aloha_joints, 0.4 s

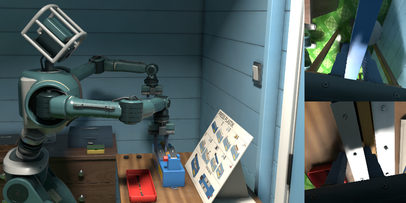R joints 89 21 -95 84 -90 85 -26, 499 -64 893, 0 0 -100, 100 0 0, 32. L joints 112 56 -115 77 103 -86 -73, 519 406 972, 0 -1 -100, 100 -1 0, 25. Torso joints 359. Base. Camera 230 -1763 1477, 13 97 -21, 99 -13 2
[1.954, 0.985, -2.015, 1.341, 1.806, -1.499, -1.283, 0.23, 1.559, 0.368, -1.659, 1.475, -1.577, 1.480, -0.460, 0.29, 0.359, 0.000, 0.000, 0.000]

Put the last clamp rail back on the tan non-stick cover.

[1.956, 0.985, -2.014, 1.343, 1.806, -1.501, -1.282, 0.00, 1.574, 0.371, -1.650, 1.484, -1.566, 1.496, -0.455, 0.41, 0.359, 0.000, 0.000, 0.000]
